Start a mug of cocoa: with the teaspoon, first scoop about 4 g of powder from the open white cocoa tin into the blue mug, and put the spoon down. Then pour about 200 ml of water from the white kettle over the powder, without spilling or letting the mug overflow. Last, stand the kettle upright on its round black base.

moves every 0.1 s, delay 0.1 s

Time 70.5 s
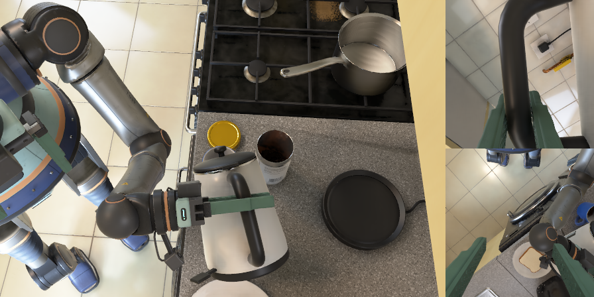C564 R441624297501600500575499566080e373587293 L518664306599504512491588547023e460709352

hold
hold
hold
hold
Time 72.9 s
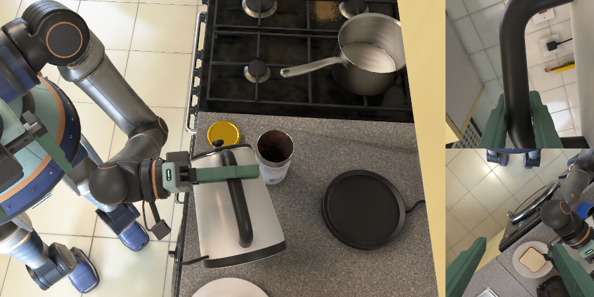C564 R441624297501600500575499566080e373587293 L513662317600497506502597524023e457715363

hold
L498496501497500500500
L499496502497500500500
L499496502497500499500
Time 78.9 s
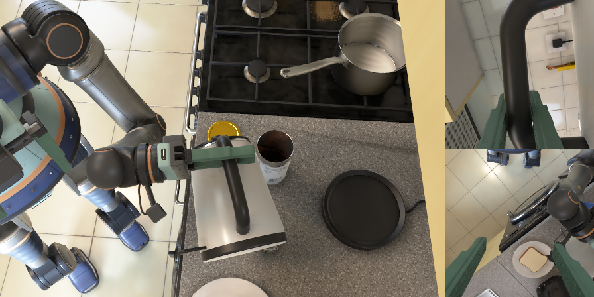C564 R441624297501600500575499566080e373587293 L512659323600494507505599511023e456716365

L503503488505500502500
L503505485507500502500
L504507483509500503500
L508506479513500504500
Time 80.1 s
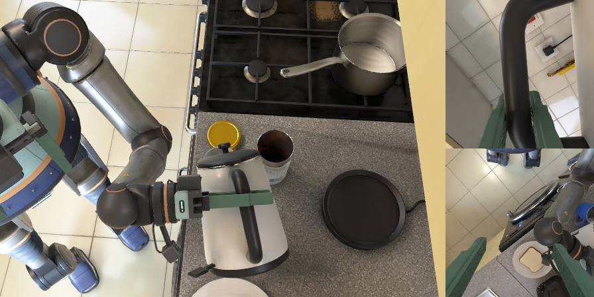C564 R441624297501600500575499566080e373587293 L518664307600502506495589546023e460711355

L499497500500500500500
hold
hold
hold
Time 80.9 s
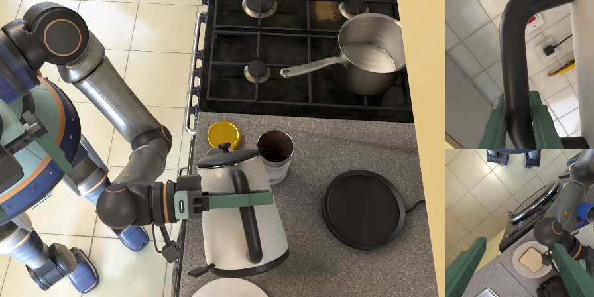C564 R441624297501600500575499566080e373587293 L518664307600502506496588547023e460711355

hold
hold
hold
hold
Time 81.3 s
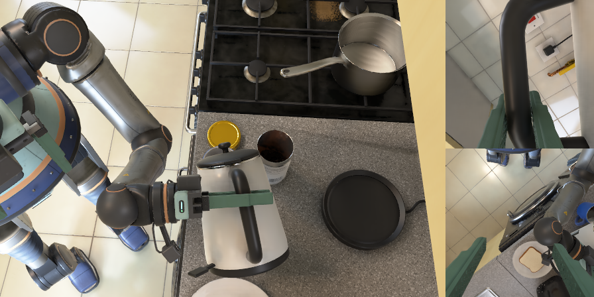C564 R441624297501600500575499566080e373587293 L518664307600502506496588547023e460711355

hold
hold
hold
hold
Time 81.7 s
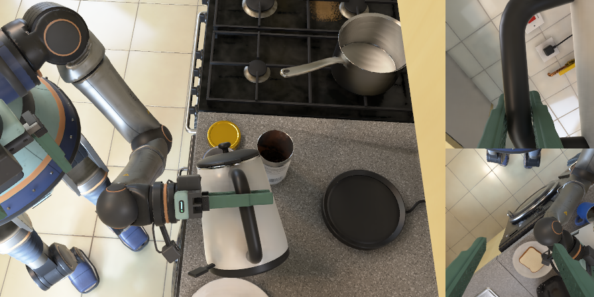C564 R441624297501600500575499566080e373587293 L518664307600502506496588547023e460711355

hold
L505498499502500501500
L512498497505501502500
L523498494509503502500
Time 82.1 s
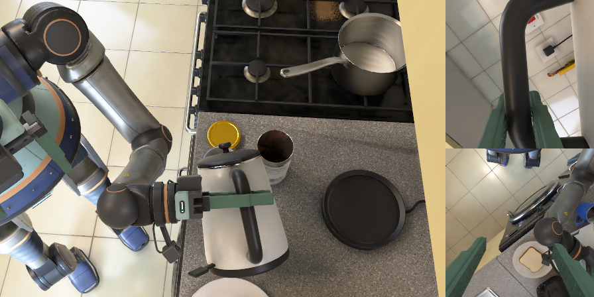C564 R441624297501600500575499566080e373587293 L519664306600502506495588548023e460710355

L531499491512504502500
L537499490514504503500
L538501488515505504500e520486503
L538501488516505503500e521485504
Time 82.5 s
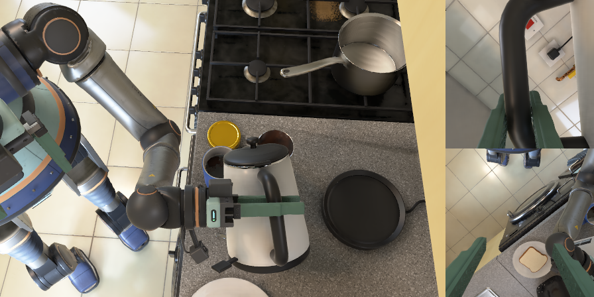C564 R441624297501600500575499566080e373587293 L532665303600505502495578562023e466707356

L537503490517504503500e519486503
L535504490517504503500
L534504490518505503500
L531504492518505502500
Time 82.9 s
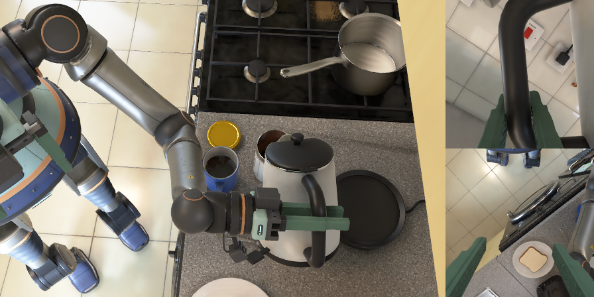C564 R441624297501600500576499566080e373587293 L549667298600508497498562579023e474701358

L528504494519504501500
L525504494519504501500
L523504495519504500500
L522504496520504500500
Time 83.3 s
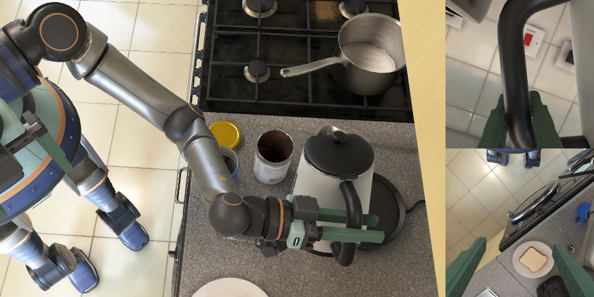C564 R441624297501600500575499566080e373587293 L562670295599511492503541591023e479696359

L523505496520504500500
L525505497520504500500
L525507497520504500500
L525507498520504499500
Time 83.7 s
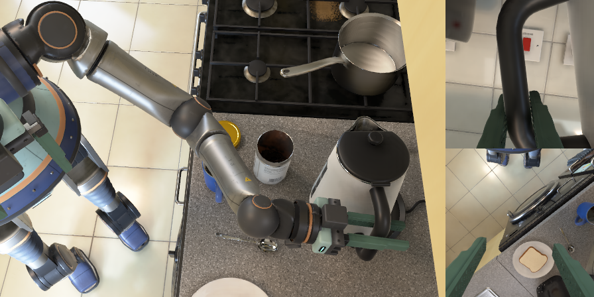C564 R441624297501600500575499566080e373587293 L573674293598513489509518598023e483691359

L523509498519504499500
L517513499516503499500
L510516500512502499500
L504515500508501499500e501498502
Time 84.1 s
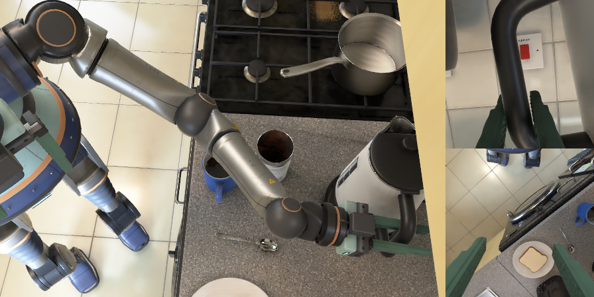C564 R441624297501600500575499566080e373587293 L584680292598515486514497599024e486686358

L500513500
L498505501
hold
hold
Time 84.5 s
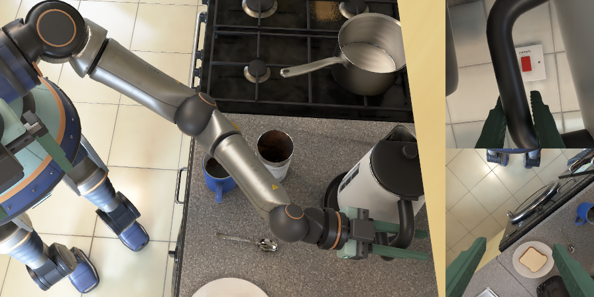C564 R441624297501600500575499566080e373587293 L585687292598515486515494599025e486687359

hold
L500502500505499499500
L500507500506497499500
L500511500507497499500
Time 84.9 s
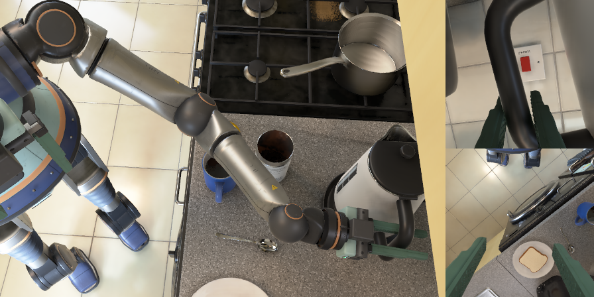C564 R441624297501600500575499566080e373587293 L585687292598514487514493599026e485687358

L500510501507497499500
L501508502507497500500
L500506500
L499505500
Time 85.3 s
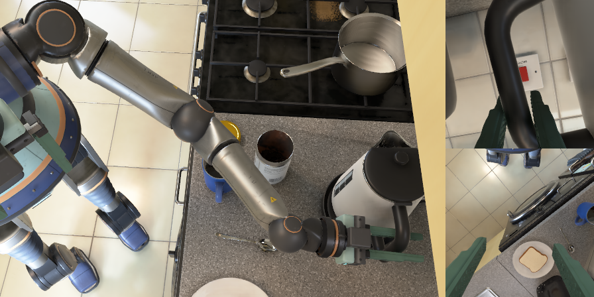C564 R441624297501600500575499566080e373587293 L586693293599514492510489599026e484687355

L498505501504500500500
L499503501501499500500
L499500501498499500500
L499497500497500500500
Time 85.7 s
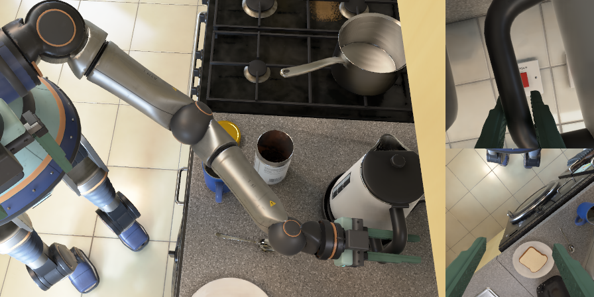C564 R441624297501600500575499566080e373587293 L586696293599514492509490599026e483688354

L498497501498500500500
L499498501499499500500
hold
hold
